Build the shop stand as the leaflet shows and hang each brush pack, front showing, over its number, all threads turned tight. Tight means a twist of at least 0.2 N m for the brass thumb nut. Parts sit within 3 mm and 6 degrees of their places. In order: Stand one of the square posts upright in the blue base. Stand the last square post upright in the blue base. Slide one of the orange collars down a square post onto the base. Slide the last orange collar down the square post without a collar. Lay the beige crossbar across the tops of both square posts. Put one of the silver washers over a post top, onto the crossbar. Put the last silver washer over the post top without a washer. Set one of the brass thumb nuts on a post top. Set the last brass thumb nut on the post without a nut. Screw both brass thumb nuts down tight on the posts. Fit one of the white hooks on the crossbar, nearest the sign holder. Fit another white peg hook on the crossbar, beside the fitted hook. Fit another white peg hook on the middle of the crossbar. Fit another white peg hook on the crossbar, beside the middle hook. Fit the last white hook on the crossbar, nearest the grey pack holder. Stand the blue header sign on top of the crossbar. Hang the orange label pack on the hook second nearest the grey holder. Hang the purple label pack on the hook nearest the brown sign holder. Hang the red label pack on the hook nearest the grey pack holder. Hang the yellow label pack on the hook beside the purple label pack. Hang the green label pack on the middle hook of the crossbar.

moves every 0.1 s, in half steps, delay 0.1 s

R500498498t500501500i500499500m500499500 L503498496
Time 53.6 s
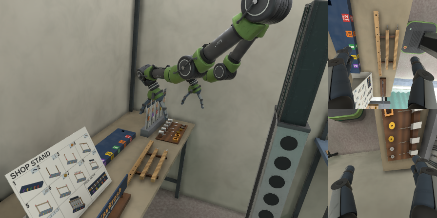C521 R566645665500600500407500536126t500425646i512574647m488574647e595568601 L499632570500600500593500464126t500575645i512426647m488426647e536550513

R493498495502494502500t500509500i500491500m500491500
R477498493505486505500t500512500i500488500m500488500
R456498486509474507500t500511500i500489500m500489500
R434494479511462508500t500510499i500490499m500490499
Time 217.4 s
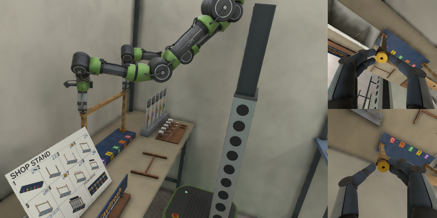C521 R450614627501600496525496403031t500476645i512523646m488524647e538557634 L415614526501600496476504597031t500525645i512477646m488477646e503561533

R498500502500374502500 L498498502500374502500
R500500500500374502500 L498498500500374502500i500499500
R502500498500376502500 L500498498500376502500
R504498499500394502500 L502498498500394502500
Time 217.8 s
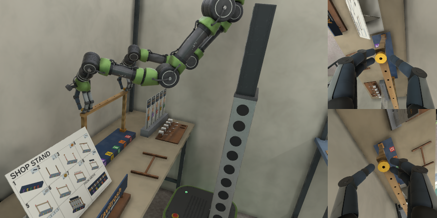C521 R450614627504600498584495446034t500474646i512525646m488525647e547564638 L414614526504600498416504554032t500525645i512476646m488476646e511568537

R504498499500418502500 L506498499500416502500
R504498501500450502500 L504498501500450502500
R504500501500476502500
hold
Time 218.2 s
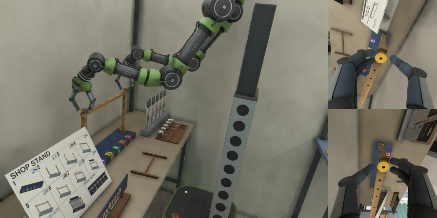C521 R450614626504600500600496497034t500474646i512525646m488525647e550567641 L414614526504600500400504504033t500525645i512475646m488476646e515570540

L504498503
hold
hold
hold
R503498505t500505500i500497501m500496500 Lt500497500i500503500m500504500
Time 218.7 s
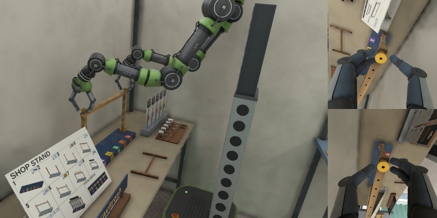C521 R450615626503600500600497500034t500474646i512525646m488525647e551567642 L414614526503600500400503501033t500525645i512475646m488476646e515570540

R503498505500502500500t500506500i500491501m500495500 L504498503i500504500
Ri500496500m500495500 Lt500496500m500504500
R502498502500504500500t500506500i500494500m500495500 Lt500496500i500504500m500504500
R502498502500504500500t500502500i500498500m500498500 L504498503500504500500i500504500m500504500
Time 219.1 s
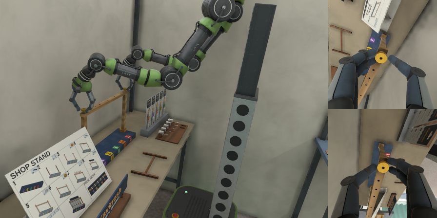C521 R450615627503600500600497499023t500480646i512519647m488520647e551567642 L414614526504600500400504501026t500522645i512479646m488479646e515570540

R502498502500508500500t500504499i500495499m500497499 L504496503500508500500t500496500i500504500m500504500
R502498502500524500500t500507497i500493498m500494498 L502496502500526500500t500499500i500501500m500501500
R502498502500546500500t500505497i500495498m500496498 L500496502500546500500t500496499i500502499m500503499
R501496504500576500500t500506497m500495498 L500496502500576500500t500492497i500506498m500506498
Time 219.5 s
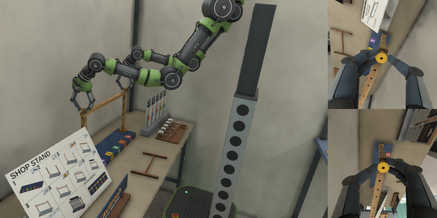C521 R450615627504600500599496490018t500482645i512516647m488518646e550567642 L414614526504600499401504510020t500519645i512482646m488482647e515570540

R501496504500600500500t500507497i500495498m500494498 L502496502500600500500
R503496505500616500500 L504496503500618500500m500506498
R503496505502624500500i500494498 L506496503502624500500t500493498i500506498m500507498
R505496505502626500500 L506496503502626500500t500492497i500507498m500508497
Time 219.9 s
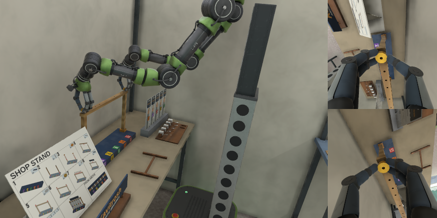C521 R450615627503600497578495438017t500483644i512516646m488518646e547564638 L414614526503600497422505563017t500517644i512483646m488483646e511568537

R507496505502626500500t500508498m500493498 L505496505502626500500t500491497i500508498m500508497
R508496503502624500500 L506496503502626500500t500490496i500508497m500509497
R508496503502620500500t500507498 L508496501502622500500t500490497i500507498
R506496501502604500500t500506498i500495498m500495498 L508496499502604498500t500492497i500506498m500507498
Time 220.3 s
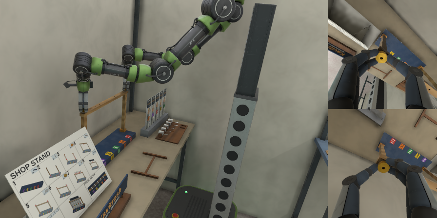C521 R450615627501600496515496401017t500483645i512516646m488518646e538557635 L415614527500600496485504599017t500517644i512484646m488484646e503561533

R504498501502578500500t500504499i500497499m500496499 L506496499502578498500t500494498i500504499m500505499
R504496503500528500500t500501500i500499500m500499500 L504496501500528498500t500498500i500501500m500502500
R504496503500478500500t500499500i500501500m500501500 L504496503500480500500t500501500i500499500m500499500
R503496505498430500500t500498500i500502500m500502500 L504496503498430500500t500502500i500498500m500498500
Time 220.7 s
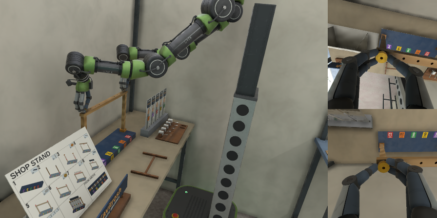C521 R450615627499600497477497403018t500483645i512517646m488519646e531549633 L415614526499600497523503597018t500518645i512483646m488483646e496555532

R504496503500398500500t500497500i500503500m500503500 L504496503500398500500t500503500i500497500m500497500
R502496502500382500500t500496500i500504500m500504500 L502496502500380500500t500504500i500495500m500496500
R500498502500376502500t500494500i500506500m500505500 L500496502500374502500t500505500i500494500m500495500
R498498500500374502500i500504500m500503500 L498496502500374502500m500495500
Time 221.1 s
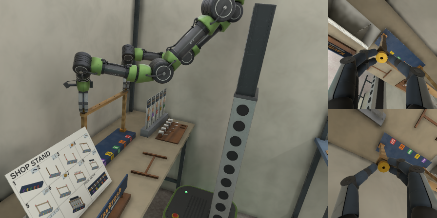C521 R450614627502600496534496406025t500479645i512521647m488522646e538557635 L415614526502600496466504594025t500522645i512479646m488480646e503561533

R498500500500372502500i500503500 L498498500500374502500
R500498500500372502500 L500498500500374502500
R502500500500378502500t500504500i500495500m500496500 L502498498500376502500t500497500i500503500m500504500
R504498501500396502500m500495500 L502498500500394502500i500504500
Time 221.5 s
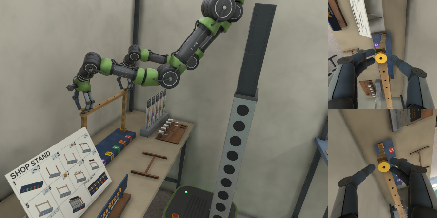C521 R450615627504600498589495455032t500475645i512524647m488524647e547564638 L414614526504600498411505546032t500525645i512476646m488476646e511568537

R504500499500418502500 L504498501500418502500m500505500
R504498501500452502500t500504500i500495500m500495500 L504498501500452502500t500497500i500504500m500505500
R504500501t500504500i500496500m500495500 Lt500496500i500504500m500505500
R504500501500498500500t500499500i500499500m500499500 L504498501500498500500i500504500
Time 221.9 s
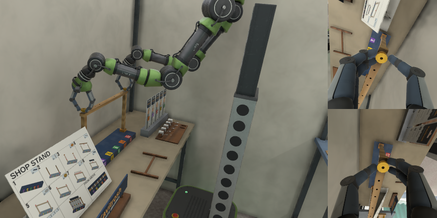C521 R450615627504600500600496498022t500480645i512518647m488519647e550567642 L414614526504600500400504502023t500521645i512480646m488482647e515570540

R504498501500508500500t500504499i500497499m500497499 L504498503500508500500t500496501i500504501m500501500
R502498502500526500500t500509496i500493497m500493497 L502498502500526500500t500499500i500501500m500503499
R499498504500546500500t500513495i500491496m500491496 L501498504500546500500t500496498i500502499m500505498
R499496504500576500500t500511496i500492497m500491497 L501496504500576500500i500502498m500506498
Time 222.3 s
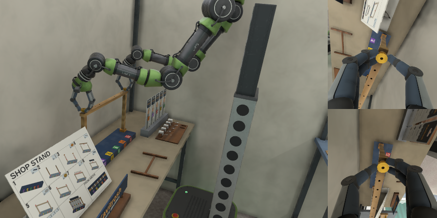C521 R450615627504600500599496490018t500482644i512516646m488518646e550567642 L414614526504600500401504510020t500519646i512483647m488483647e515570540

R501496504500600500500i500492497m500491497 L501496504500600500500t500495497i500503498
R503494505502616502500 L504496503500618500500t500494498i500504498m500506498
R505496505502622502500 L504494503502624500500
R505496505502624502500 L506496503502626500500t500493498i500505499m500507498
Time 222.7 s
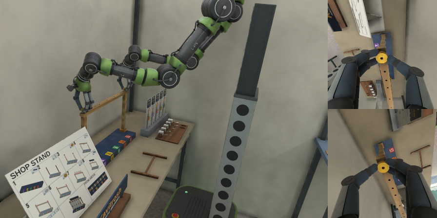C521 R450615627503600497578496438017t500483644i512515646m488517646e547564638 L415614526504600497422505563018t500518644i512484645m488484646e511568537

R507496505500626500500 L505494505502626500500t500492497i500506498m500508497
R508496503500626500500 L506496503502626500500t500490496i500506498m500509497
R508496503502622500500 L506496501502622500500t500491497m500508497
R506496501502604500500t500508497i500493498m500492498 L506496499502604500500
